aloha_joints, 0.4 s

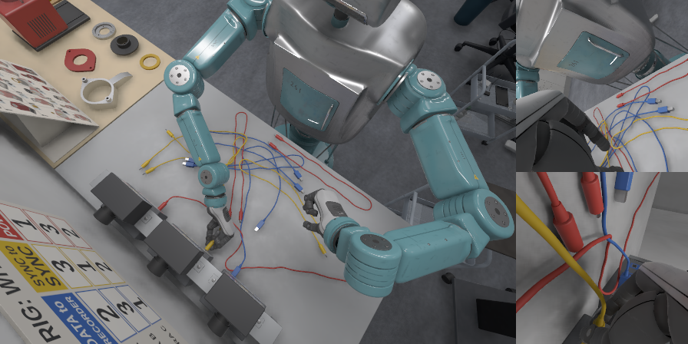R joints 86 13 -98 74 27 -24 -15, 678 43 32, 83 -2 -55, -5 99 -11, 0, tips 21 38 123, 17 55 125, 6 45 63. L joints 105 49 -73 88 131 -100 -101, 485 208 253, 18 -25 -95, 81 58 0, 12, tips 15 -28 124, 15 -66 126, 6 -43 74. Torso joints 193. Base. Camera 659 174 809, -31 -20 -93, -62 78 4
[1.837, 0.856, -1.270, 1.538, 2.291, -1.737, -1.760, 0.12, 0.015, -0.028, 0.124, 0.015, -0.066, 0.126, 0.006, -0.043, 0.074, 1.502, 0.232, -1.711, 1.294, 0.468, -0.425, -0.261, 0.00, 0.021, 0.038, 0.123, 0.017, 0.055, 0.125, 0.006, 0.045, 0.063, 0.193, 0.000, 0.000, 0.000]

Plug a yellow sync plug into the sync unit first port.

[1.837, 0.856, -1.270, 1.541, 2.291, -1.736, -1.759, 0.12, 0.016, -0.027, 0.124, 0.015, -0.066, 0.125, 0.007, -0.044, 0.074, 1.550, 0.223, -1.770, 1.253, 0.549, -0.374, -0.309, 0.00, 0.018, 0.054, 0.115, 0.020, 0.036, 0.115, 0.006, 0.044, 0.068, 0.193, 0.000, 0.000, 0.000]
